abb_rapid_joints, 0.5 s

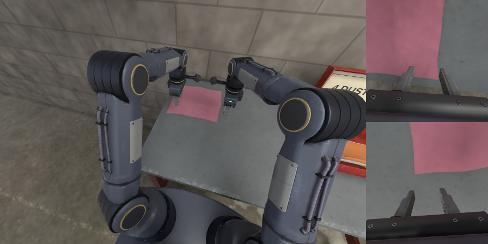R joints -33 47 -17 68 -8 71 -68, 557 -41 86, 5 0 -100, 100 2 5, 50. L joints -25 37 -28 77 -4 66 -86, 553 198 86, 6 0 -100, -100 -2 -6, 50. Torso joints 383. Base. Camera 45 22 590, 59 18 -79, 29 -96 0
T_ROB_R: MoveAbsJ [-32.8,46.6,-16.7,68.2,-8.3,70.8,-68.1], vmax, fine, tool0;
T_ROB_R: g_MoveTo 49.6;
T_ROB_L: MoveAbsJ [-24.5,36.9,-27.5,77.1,-4.3,66.4,-85.7], vmax, fine, tool0;
T_ROB_L: g_MoveTo 49.9;
Set_torso [383.3];
Set_base [0.0,0.0,0.0];

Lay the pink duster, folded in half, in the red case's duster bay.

T_ROB_R: MoveAbsJ [-27.3,64.6,-14.3,42.0,-6.5,80.2,-70.7], vmax, fine, tool0;
T_ROB_L: MoveAbsJ [-13.5,49.9,-25.0,58.3,-1.1,72.4,-90.7], vmax, fine, tool0;
Set_base [0.0,-0.1,0.0];
